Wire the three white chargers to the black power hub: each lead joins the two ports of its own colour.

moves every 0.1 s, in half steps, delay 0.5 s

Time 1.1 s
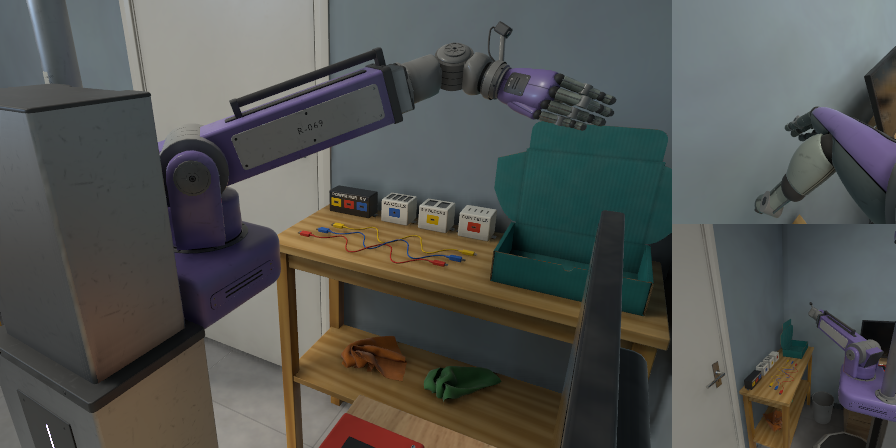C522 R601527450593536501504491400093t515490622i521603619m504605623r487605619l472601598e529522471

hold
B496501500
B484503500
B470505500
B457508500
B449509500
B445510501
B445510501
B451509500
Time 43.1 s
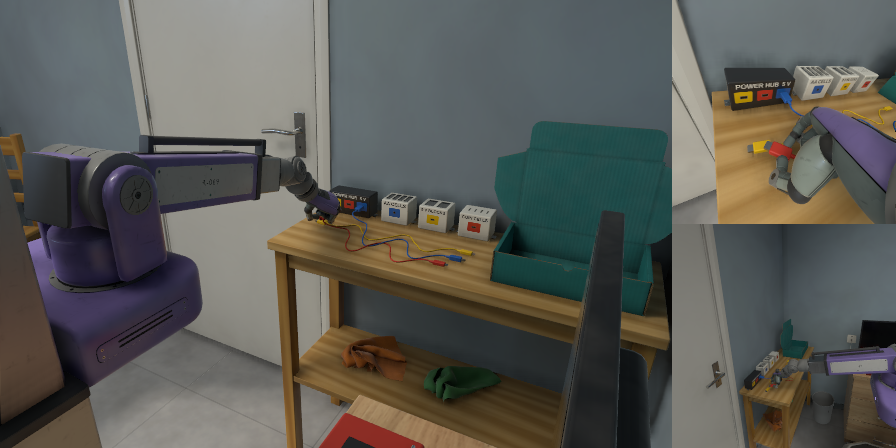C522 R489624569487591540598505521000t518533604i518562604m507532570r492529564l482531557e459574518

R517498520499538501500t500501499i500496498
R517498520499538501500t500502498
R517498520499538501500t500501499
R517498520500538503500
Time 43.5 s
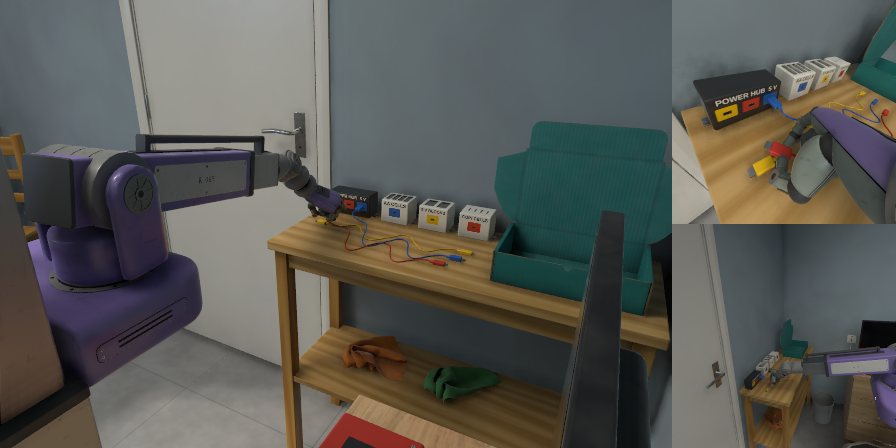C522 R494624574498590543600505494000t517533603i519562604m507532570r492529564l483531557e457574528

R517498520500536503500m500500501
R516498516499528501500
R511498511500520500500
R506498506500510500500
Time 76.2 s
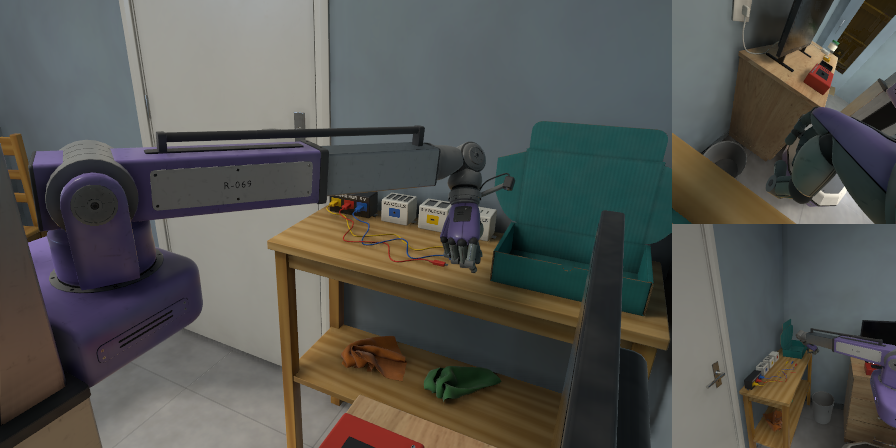C522 R572612464519598493455502411011t517527604i517569605m506536587r491531578l482532570e549561483

hold
hold
hold
hold
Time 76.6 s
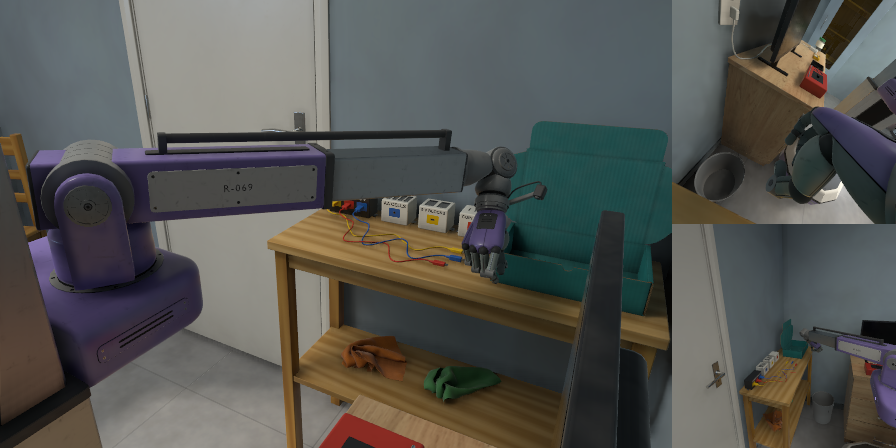C522 R577612455517598490447501415011t517527604i517569605m506536587r491531578l482532570e557561476

hold
R497500500
hold
R499498501
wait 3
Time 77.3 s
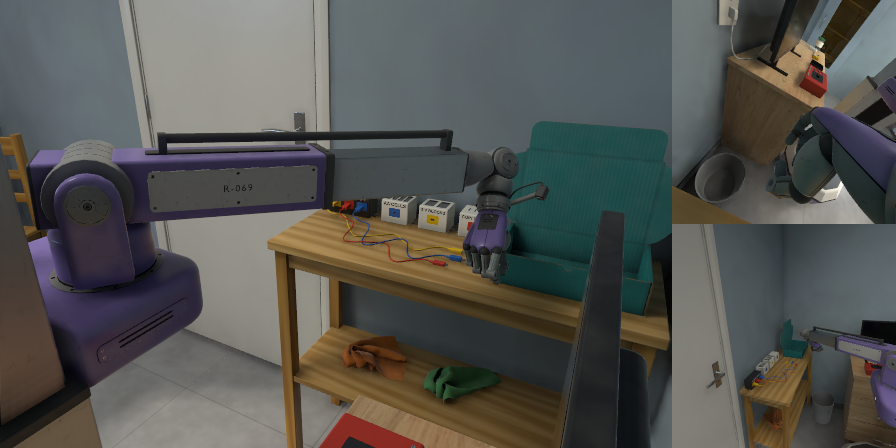C522 R577612455517598490447501415011t517527604i517569605m506536587r491531578l482532570e556561476

B502502500
B508508500
B518516500
B527524500
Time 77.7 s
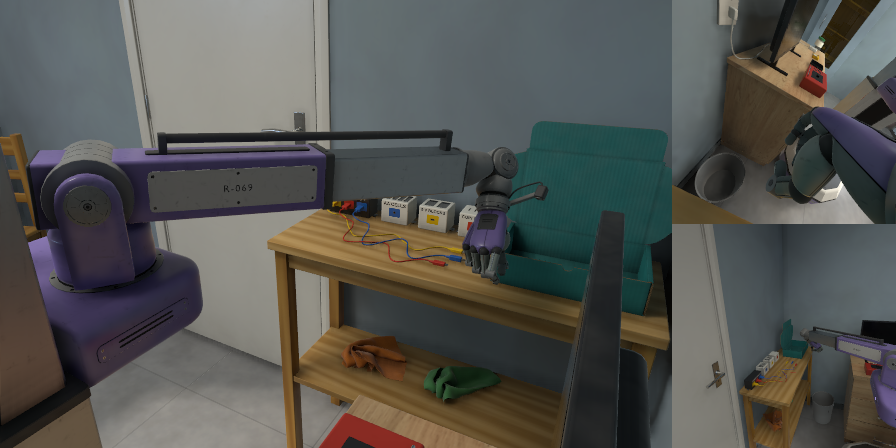C522 R577612455517598490447501415011t517527604i517569605m506536587r491531578l482532570e556561476

B534530500
B540536499
B544539499
B547542500
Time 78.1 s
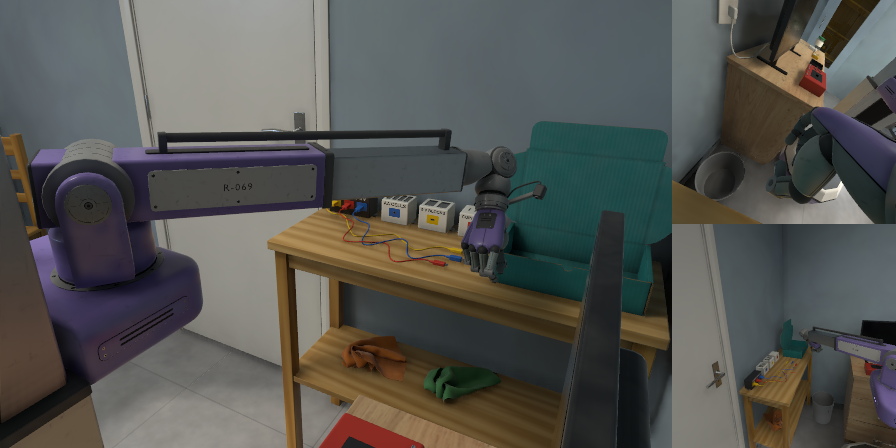C522 R576612460517598490447501415011t517527604i517569605m506536587r491531578l482532570e555561481

B547543500
B546541499
B543538499
B538534500
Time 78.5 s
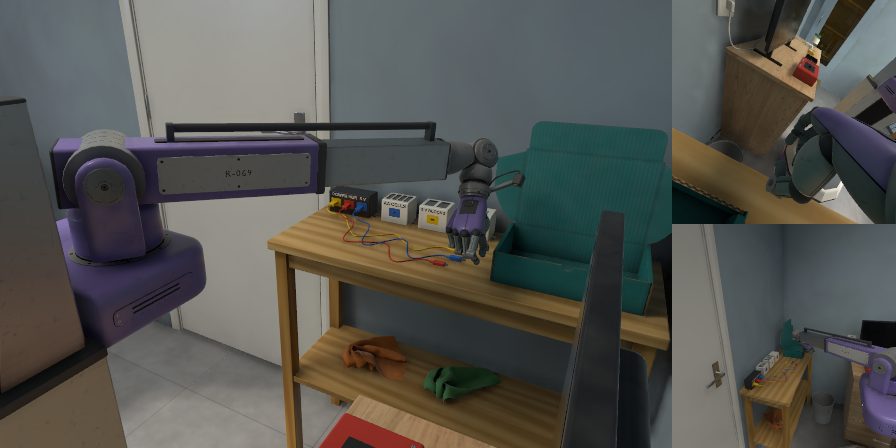C522 R572612482517598490447501415011t517527604i517569605m506536587r491531578l482532570e552561503

B531528500
R499498496 B523521500
R500498494500500500500 B515514500
hold
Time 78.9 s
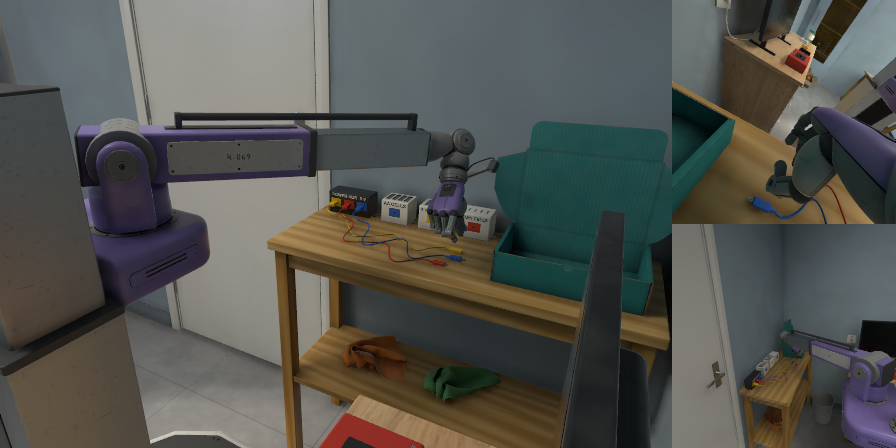C522 R567612509517598490447500415011t517527604i517569605m506536587r491531578l482532570e547561530

R500500497
hold
hold
hold
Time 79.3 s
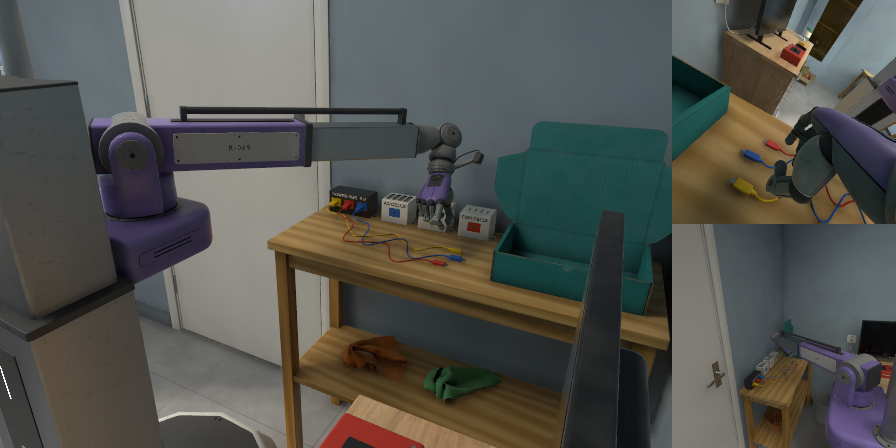C522 R564612523517598489447500415011t517527604i517569605m506536587r491531578l482532570e544561544

hold
hold
R500510508t500501500
R503520520t500505498i501495498m500500499r500499499l501500499
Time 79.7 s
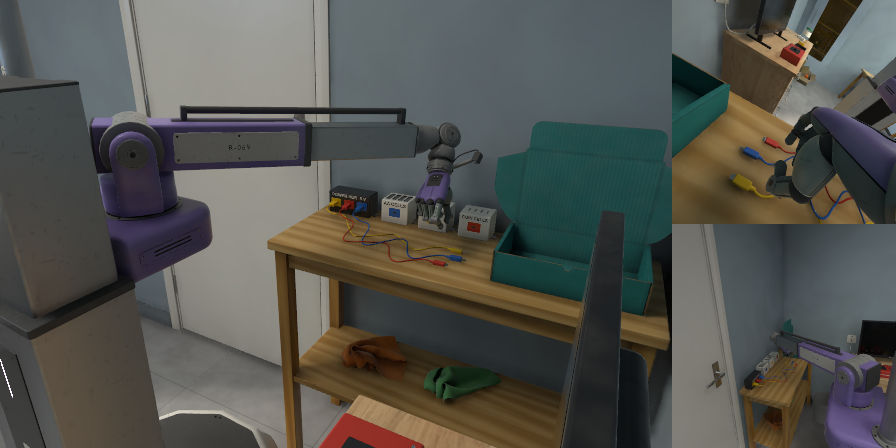C522 R565612523517598490447500415011t517527604i517569605m506536587r491531578l482532570e544562545

R506530528t500501500i500499500m500501500r500499500l500500501
R506532531t500503499i500497499m500500499r500500499l501500500
R504530527499498499500t501509497i502491496m500499497r500499497l501500498
R504522521t500499500i500499500m500500501r500501500l500501501
R501512513t500497501i500502501
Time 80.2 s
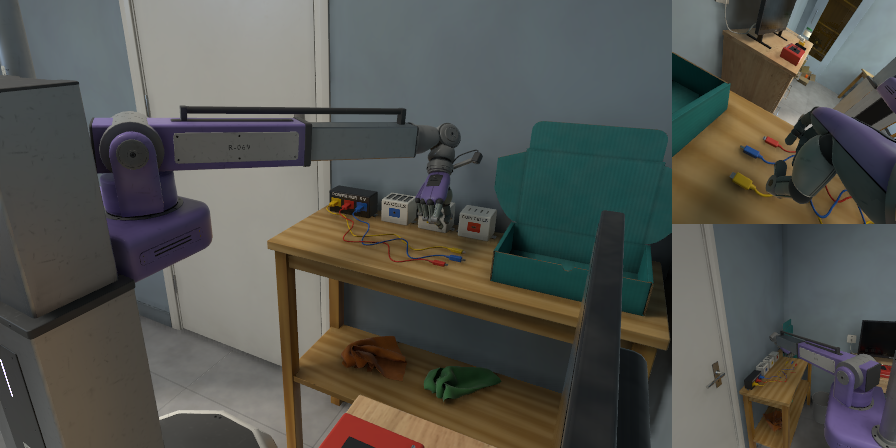C522 R565614525517598489447500415009t517528604i518568605m506536587r491531578l482532570e545564547

hold
Rt500498501
Rr500499500
hold
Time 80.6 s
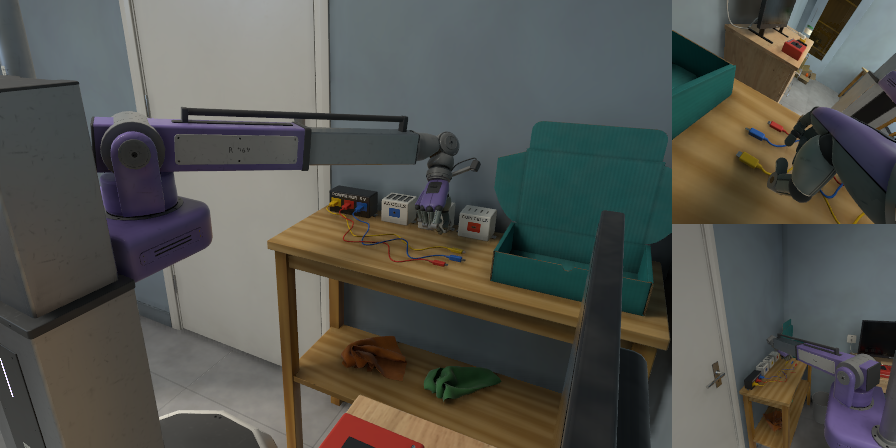C522 R566620530518598489447500415000t518534602i519562603m506536585r491531577l482532569e546569552

hold
Rr500500499
hold
hold
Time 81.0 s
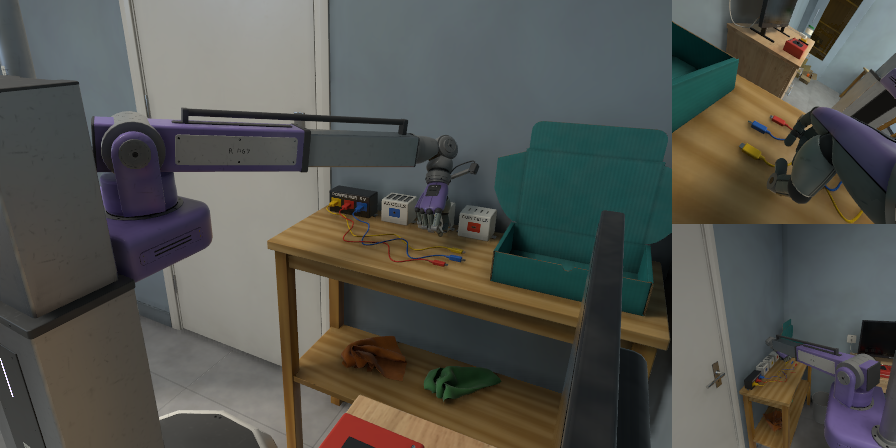C522 R566621532518598489448500415007t518529604i518566605m506536587r491531578l481533571e546570553

R511508491
R524518484500502500500
R530524482
R524524484
R518524487
R513524490
R507522493
R501518496
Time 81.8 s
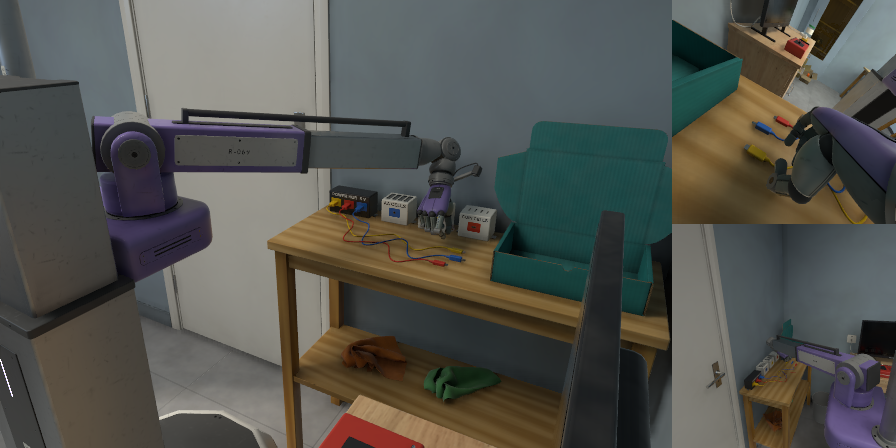C522 R570624530518598489447500415007t518529604i518566605m506536587r491531578l481533571e550573551

R499512499
hold
R499498501
hold
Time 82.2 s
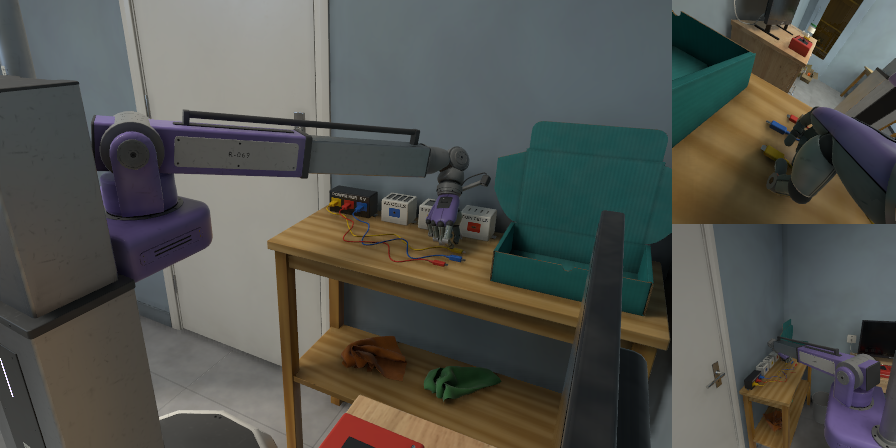C522 R574629527518598489447500415007t518529604i518566605m506536587r491531578l481533571e554578549

Ri499501501
hold
R499500499
R499502499
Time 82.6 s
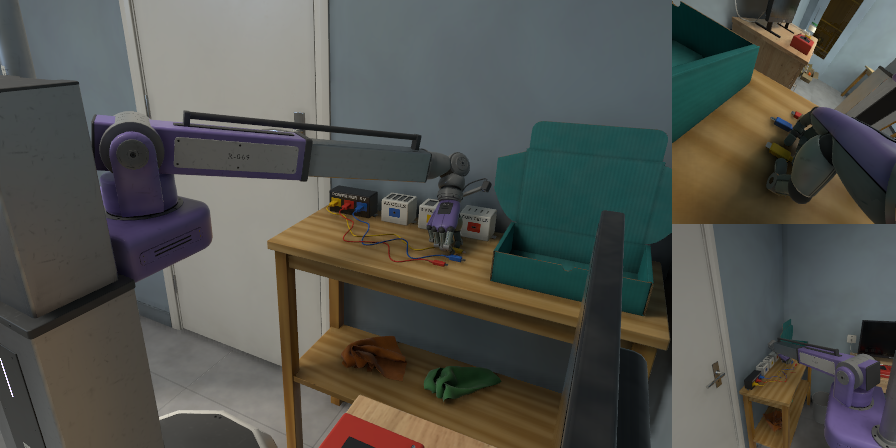C522 R574632527518598489447500415007t518529604i518566605m506536587r491531578l481533571e554579549

R499498499
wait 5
Rt500501500i500499500
Rt500505500i501495499
hold
Ri501495499
Rt500502500i501495499
Rt500502500
Rt500499499i500499499m500500499l501500500
Rt500501498i500498498m500499497r500499497l501499498
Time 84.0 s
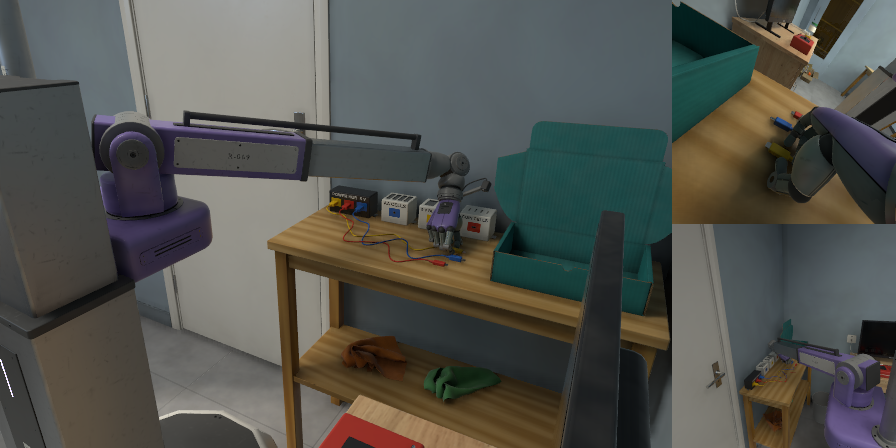C522 R574632527518598489447500415002t518532604i518562604m506536587r491531578l481533571e553579549

Rt500504497i500495497m500498496r500499496l502499496
Rm500498496r500499496
Rt500506498i501494498m500498496r500499496l502499496
Ri501493497m500498496r500499496l501499496
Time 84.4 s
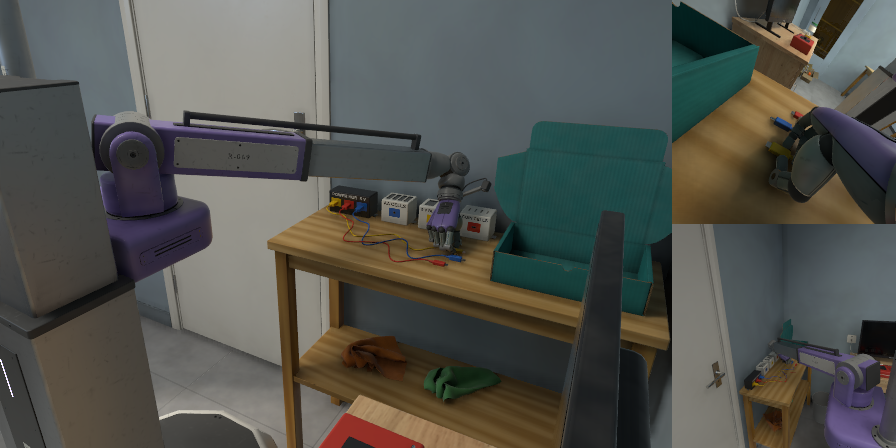C522 R574632527518598489447500415000t518533604i519560604m506536587r491531578l482533571e553579549

Rm500499496r500499496l501499496
R500500500t501505497m500499496r500499496l501499496
Rm500499496r500499496l501500496
Rm500499496r500499496
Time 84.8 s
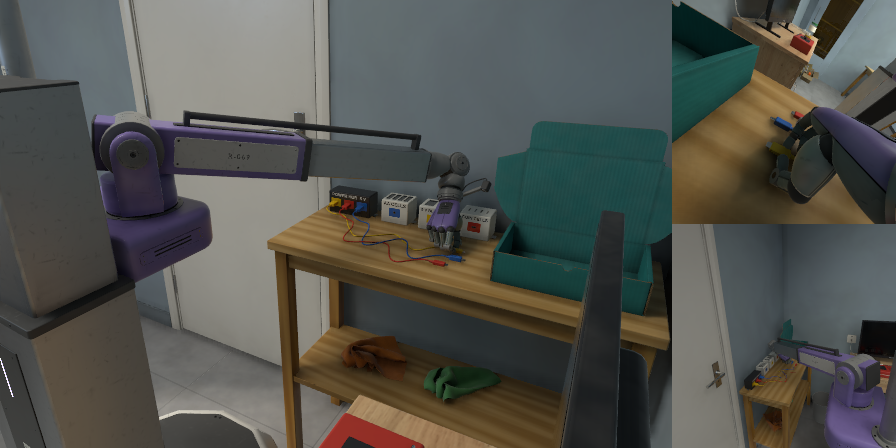C522 R574632527518598489447500415000t518535603i519559604m506534582r492530575l483531566e553579549

Rm500499496r500499496l500500498
Rm500499496r500500496l500500498
hold
Rm500500497r500500497l500501499
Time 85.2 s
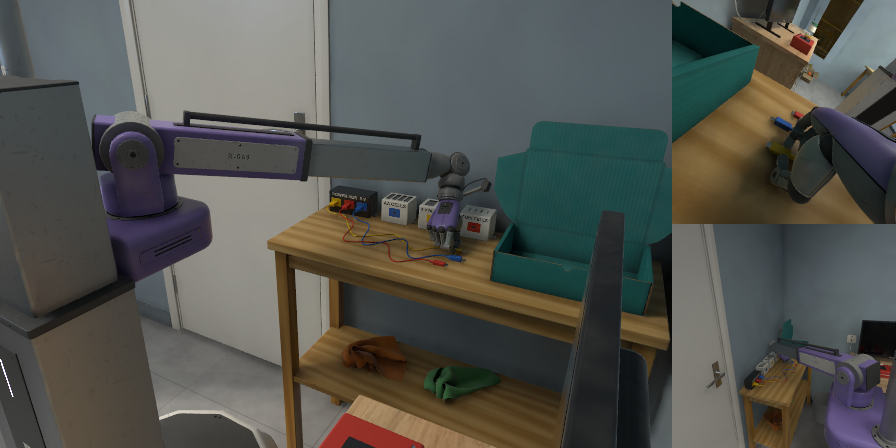C522 R574632527518598489447500415000t518535604i519559604m507532576r492529568l484530559e554579549

hold
Rm500501498r500500497
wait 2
R499488499500498500500
R499478499500494500500
R499472499501482501500
R497474500501472501500
R494476500503468500500
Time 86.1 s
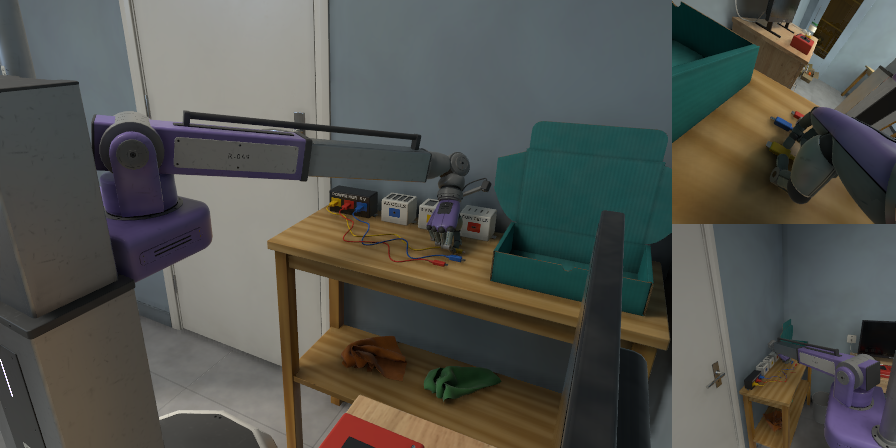C522 R574632527518598489447500415000t518535604i519559604m507532570r492528564l483531557e554579549

R493482504501470499500
R489488509501468499500
R484492513503466500500
R482494516503464500500
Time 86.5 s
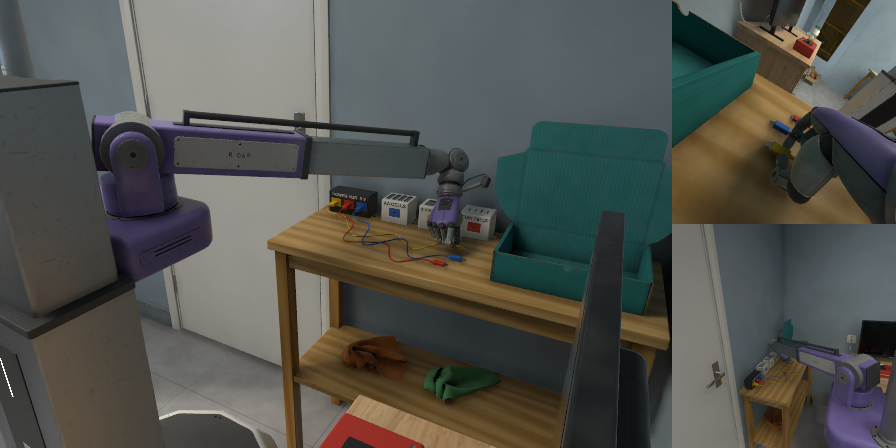C522 R574627527518598491457500410000t518535604i519559604m507532570r492528564l483531557e550575549

R480494517501462501500
R480496517501462501500
R480498517503460500500
R480498517503460500500
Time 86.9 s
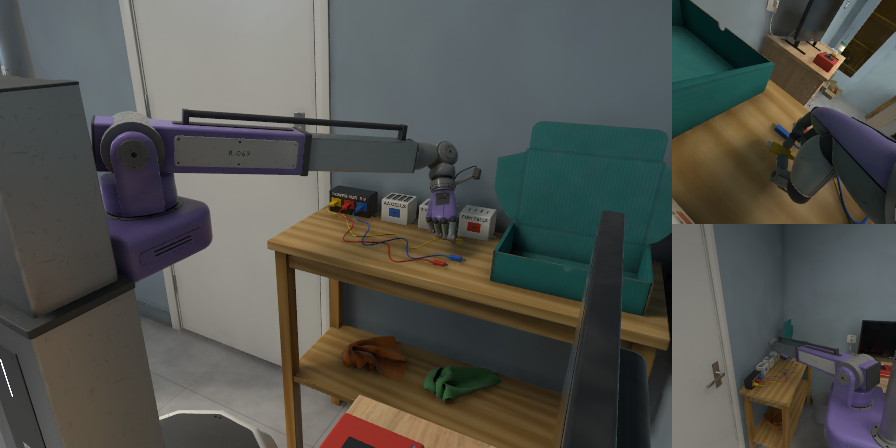C522 R572625529520598497476501403000t518535604i519559604m507532570r492528564l483531557e541572548

R480498517503462500500
R482498516503462500500
R482498516503462500500
R482498516503462500500
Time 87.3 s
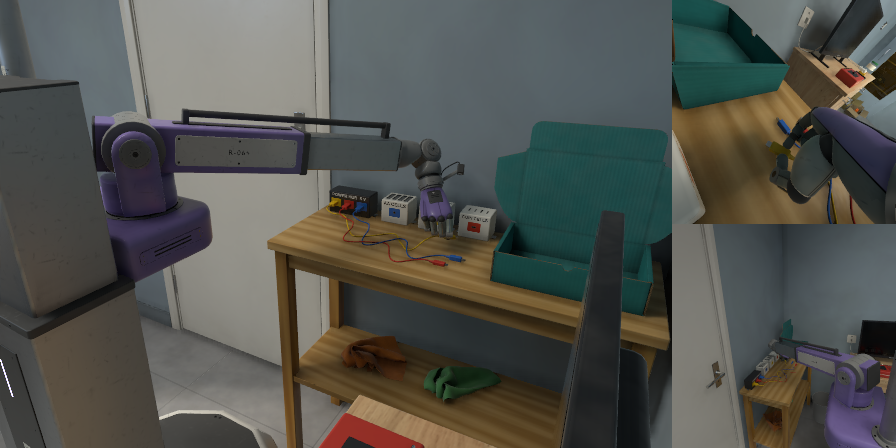C522 R568624533518598503503503400000t518535604i519559604m507532570r492528564l483531557e530571548

R483498517503462500500
R483498517503462500500
R482498516503462500500
R482498516503462500500
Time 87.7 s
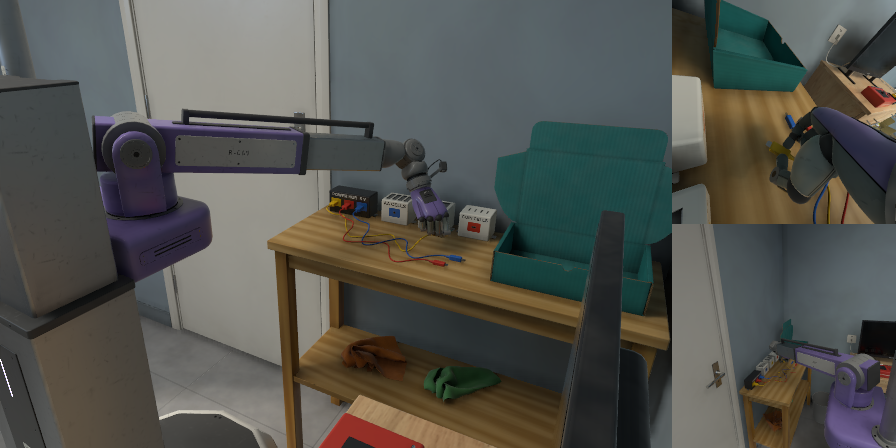C522 R565624537516598510531504405000t518535604i519559604m507532570r492528564l483531557e521571546

R482498516503462500500
R482498516503462500500
R482498516503464500500
R486500514503472500500
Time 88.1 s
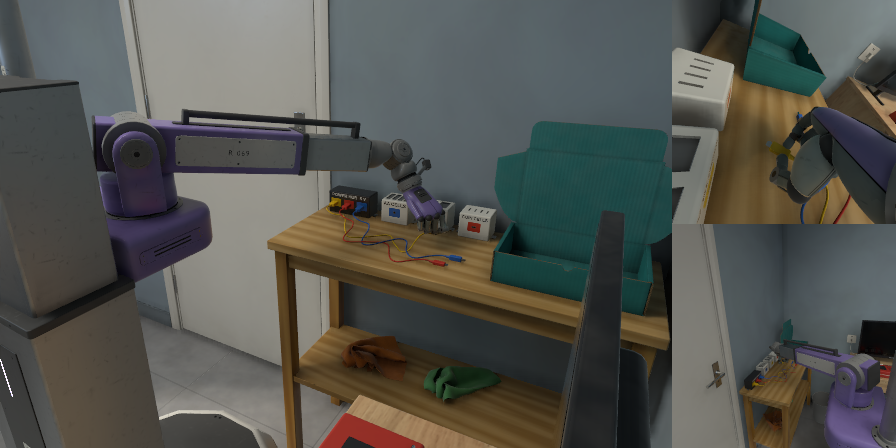C522 R561624541512598515556506418000t518535604i519559604m507532570r492528564l483531557e513570542

R490500510503480500500
R494498506
hold
hold
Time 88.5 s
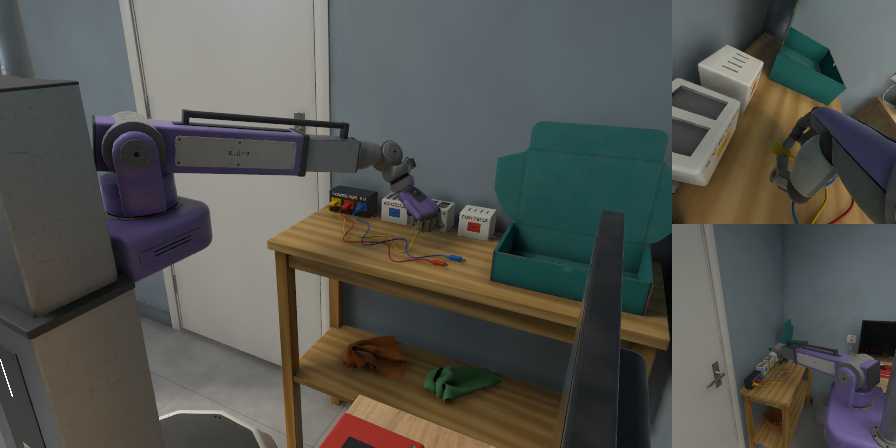C522 R557624544507598520577507436000t518535604i519559604m507532570r492528564l483531557e507570538

Rt499505496
R499498499500498500500
hold
hold
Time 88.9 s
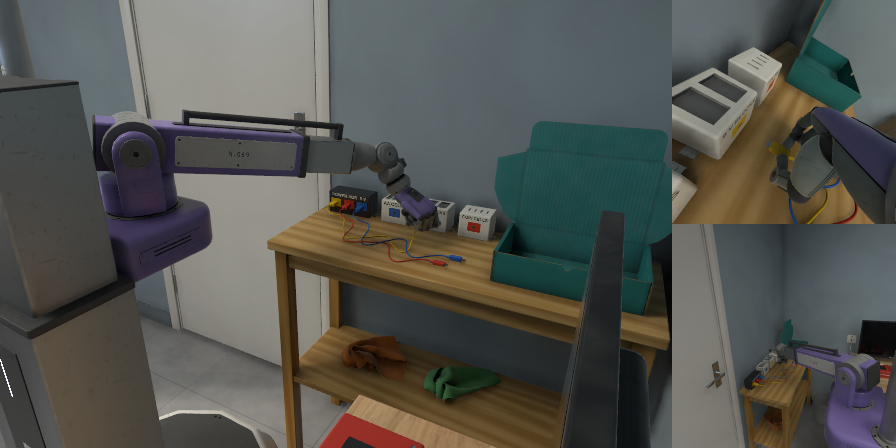C522 R555624546505598522584508446000t518535604i519559604m507532570r492528564l483531557e505570537

hold
hold
hold
hold
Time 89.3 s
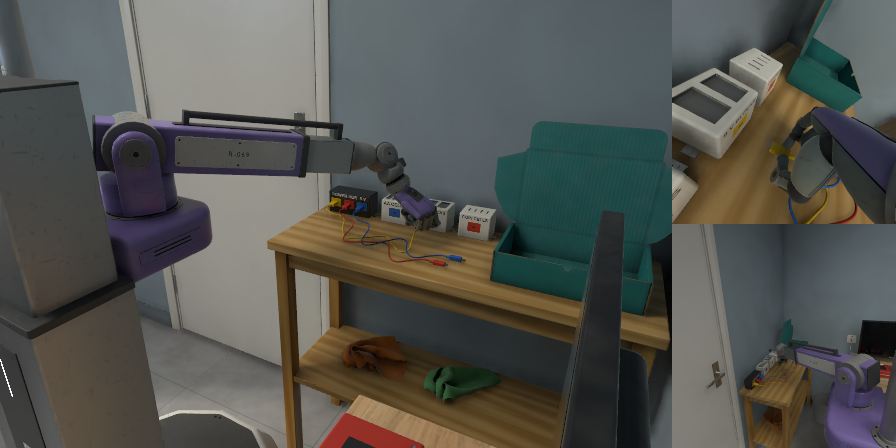C522 R555624546504598522584508447000t518535604i519559604m507532570r492528564l483531557e505569537

R507500507500502500500
R516500516
R521500521
R520498523
R517498523
R514498520501502499500
R510498516
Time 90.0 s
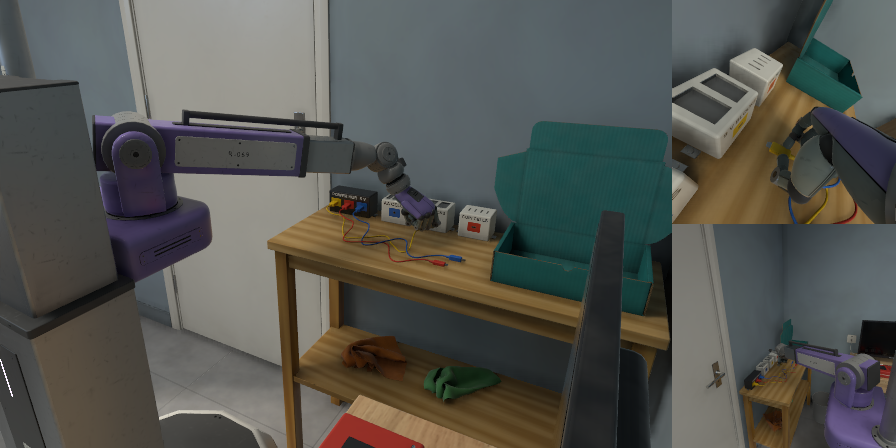C522 R556624547504598522584508446000t518535604i519559604m507532570r492528564l483531557e507570538

R507498513
R506498508
R503500506
R501500504
